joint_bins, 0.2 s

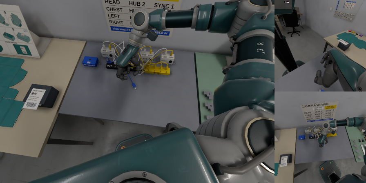R joints 89 48 -105 102 133 -69 -50, 381 -80 215, -46 -6 -88, -14 99 1, 14, tips 17 26 107, 17 68 108, 6 43 74, -10 40 66, -21 39 59. Torso joints 778. Base. Head -18 65. Camera 111 -23 676, 39 -13 -91, -31 -95 0

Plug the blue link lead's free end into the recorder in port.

125 126 128 123 127 128 125 34 128 130 128 128 127 128 128 128 128 128 128 128 128 128 128 128 128 128 128 128 128
